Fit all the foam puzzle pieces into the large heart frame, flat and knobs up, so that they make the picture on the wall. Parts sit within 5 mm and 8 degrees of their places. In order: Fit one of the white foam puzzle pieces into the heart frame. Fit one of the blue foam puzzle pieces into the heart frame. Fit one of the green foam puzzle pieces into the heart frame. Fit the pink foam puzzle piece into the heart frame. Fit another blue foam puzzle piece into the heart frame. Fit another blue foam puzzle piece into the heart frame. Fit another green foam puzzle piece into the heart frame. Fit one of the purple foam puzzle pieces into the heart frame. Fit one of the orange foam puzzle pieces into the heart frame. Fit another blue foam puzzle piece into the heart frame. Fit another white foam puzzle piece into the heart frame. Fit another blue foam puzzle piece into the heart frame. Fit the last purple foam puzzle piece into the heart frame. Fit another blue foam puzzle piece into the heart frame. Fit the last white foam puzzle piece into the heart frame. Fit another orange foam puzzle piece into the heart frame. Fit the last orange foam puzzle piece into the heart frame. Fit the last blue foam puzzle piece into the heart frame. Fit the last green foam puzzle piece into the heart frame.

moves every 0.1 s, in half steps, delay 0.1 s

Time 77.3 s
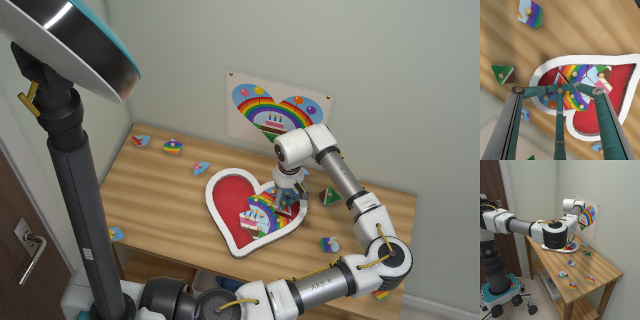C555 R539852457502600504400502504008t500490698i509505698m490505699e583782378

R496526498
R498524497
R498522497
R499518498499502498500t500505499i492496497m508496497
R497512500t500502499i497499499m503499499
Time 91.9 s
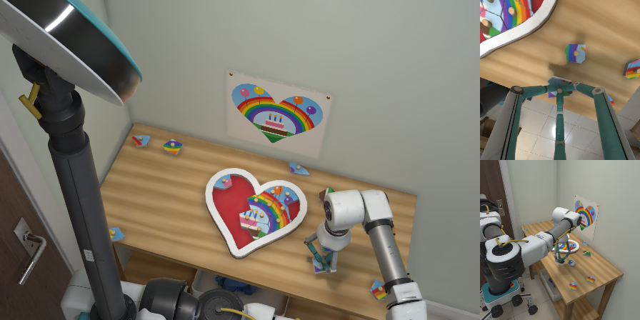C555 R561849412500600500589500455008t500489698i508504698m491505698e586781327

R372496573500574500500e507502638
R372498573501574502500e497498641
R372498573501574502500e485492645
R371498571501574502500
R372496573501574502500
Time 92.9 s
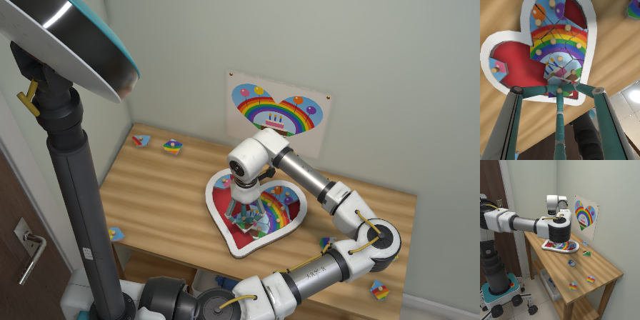C555 R508850444500600499502499400007t500489698i508505698m491505698e578782391

R474510515
R488510504
R496506498
hold
hold
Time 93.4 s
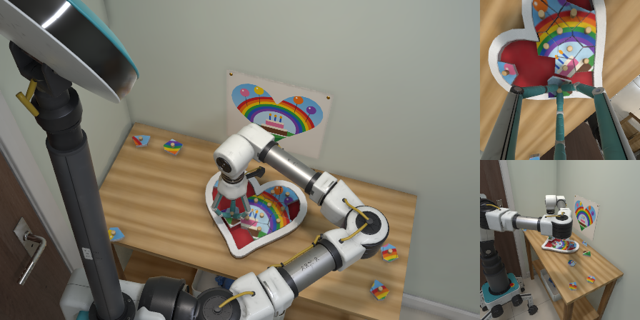C555 R501852448500600500489500401007t500489698i508505698m491505698e574783397

hold
R498508497500504500500
R499520496500506500500
R499526496e505506494
R500526497
R499522498
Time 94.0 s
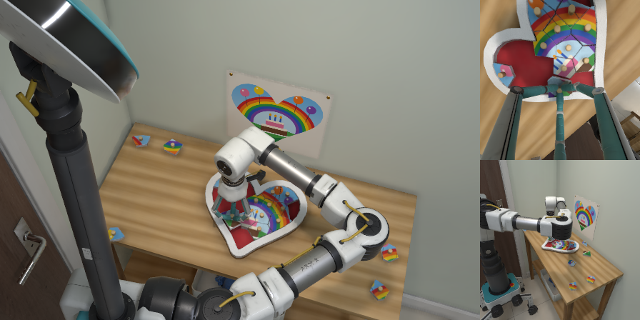C555 R501855447500600500487500401007t500489698i508505698m491505698e574784397

R499518498t500505499i493496498m507496498
R499512498t500502499i498499499m502499499
R499508498t500499500i501500500m499500500
Rt500499500i501501500m499501500
Rt500498500i501501500m499501500
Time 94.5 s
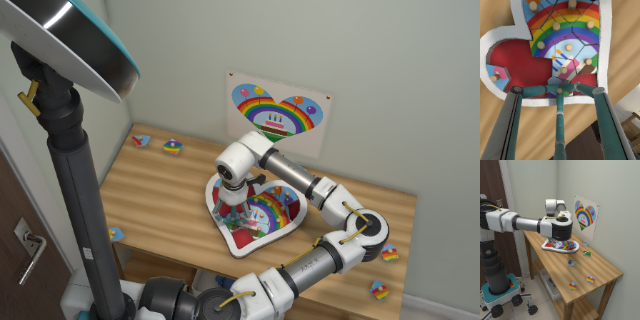C555 R502859447500600500487500401010t500488698i509505698m490506698e574785396

Rt500498500i502501500m498501500
hold
Ri503502500m498501500
R496494498t500497501i505503501m496502501
R496480498t500495501i505503501m495503501
R496466501t500498501i501501501m499501501
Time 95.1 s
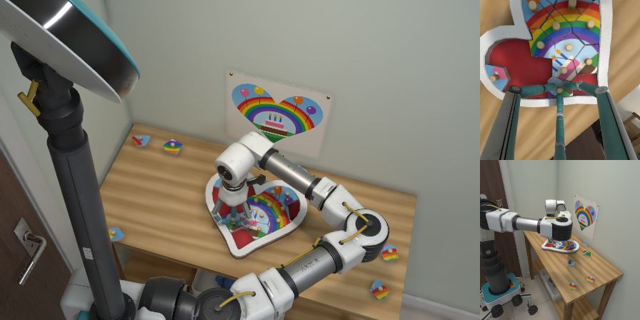C555 R502859447500600500487500401020t500484699i514508699m486508699e574785396

R486462511
R473470523i499499500m501499500
R448480544502502499500
R430486563504502499500
R411490581506502498500
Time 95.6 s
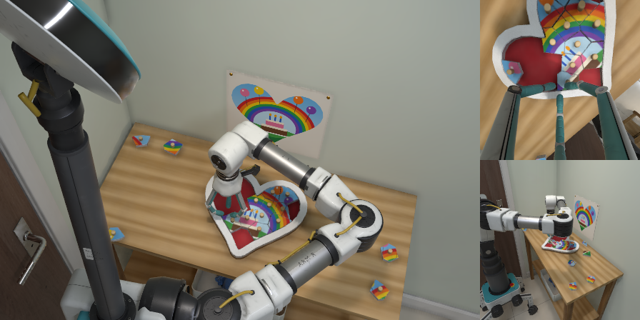C555 R496853453500600501486501401021t500483700i515508700m485508700e571783402

R399494592506502498500
R393496597507502500500e403492591
R389498599507502500500
R392496600509502498500
R391498598509502498500
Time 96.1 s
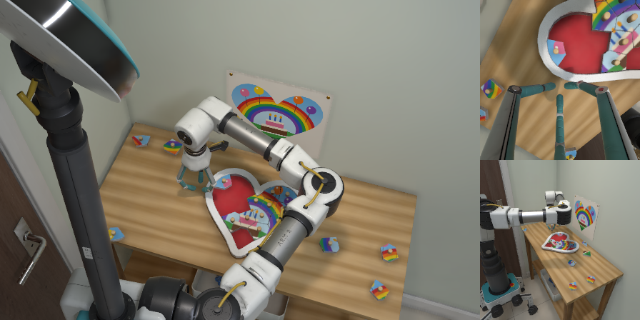C555 R474852474501600505485505401021t500483700i515508700m485508700e551782422

R392498600509502498500
R392498600508502501500
R392498600508502501500
R392498600510502500500
R391498598509502498500
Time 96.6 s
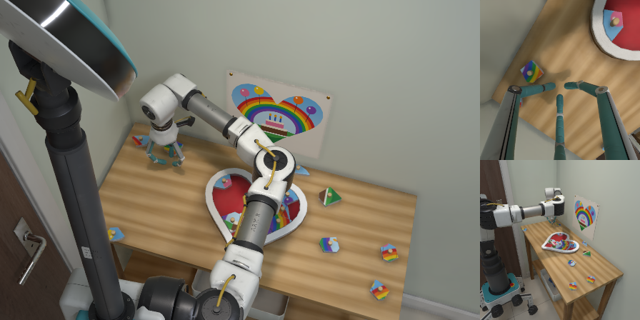C555 R451852497502600509483509402021t500483700i515508700m485508700e525781437

R393498597509502498500
R402500589507502500500
R418504577508502501500
R440506556
R461508537507500500500
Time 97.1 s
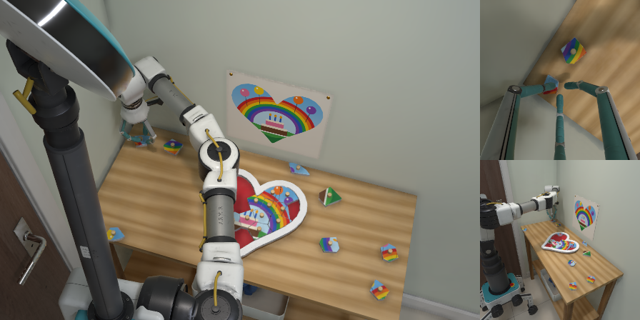C555 R430853517503599512482513403021t500483700i515508700m485508700e492781443

R480510520
R492512509
hold
hold
hold
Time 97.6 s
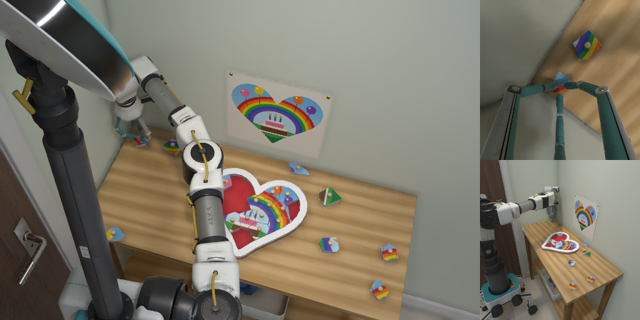C555 R426855522503599515482515403021t500483700i515508700m485508700e482782442

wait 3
R500498497
hold
hold
R502514499t500501500i499500500m501500500
R504530502t500503500i497499500m503499500
R505536504t500503499i496498499m504498499
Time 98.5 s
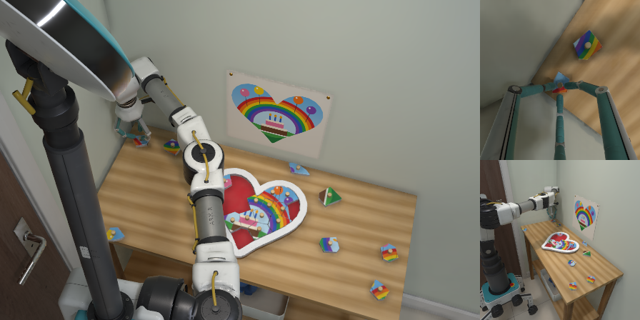C555 R427857522503599515482515403020t500483700i514508700m486508699e483782442

R502528503t500507498i491494497m509495497
R500514500t500504500i497498500m503498500
Ri498499501m502499501
Rt500501500i498499500m501499500
R499502498t500505497i492495496m508496496
